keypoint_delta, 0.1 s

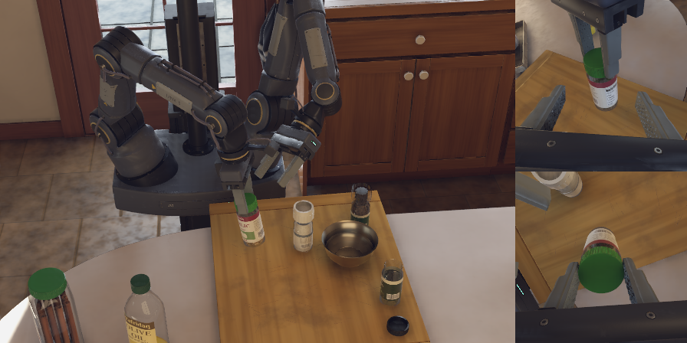R -52 1120 1377, 15 99 -2, -20 1 -98, 48. L 7 1100 1436, -58 52 -63, -57 30 77, 79. Camera 1303, -1 60 80, 100 2 0

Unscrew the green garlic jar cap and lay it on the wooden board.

R472490500527493486531494505 L492508489500500502499501501
